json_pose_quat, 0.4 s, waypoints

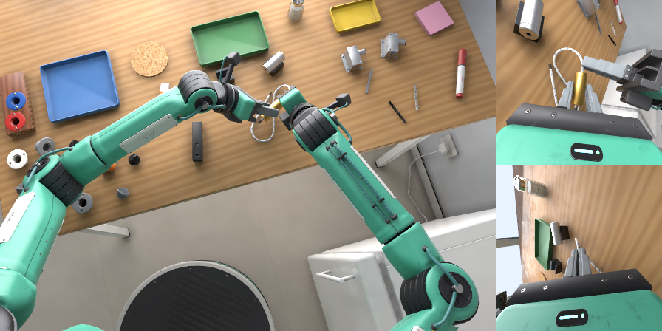R 743 27 61, 51 43 -75, -26 -75 -61, 3. L 699 58 51, 36 -69 -63, -36 -73 59, 24. Camera 359 -42 1023, 19 9 -98, 42 -91 0
{"right": {"position": [0.743, 0.027, 0.061], "rotation": [0.286, -0.911, 0.208, -0.212], "gripper": 0.003}, "left": {"position": [0.699, 0.058, 0.051], "rotation": [0.355, 0.897, -0.106, 0.240], "gripper": 0.024}}

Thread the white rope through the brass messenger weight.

{"right": {"position": [0.739, 0.030, 0.060], "rotation": [0.290, -0.912, 0.204, -0.206], "gripper": 0.000}, "left": {"rotation": [0.356, 0.897, -0.106, 0.240], "gripper": 0.001}}
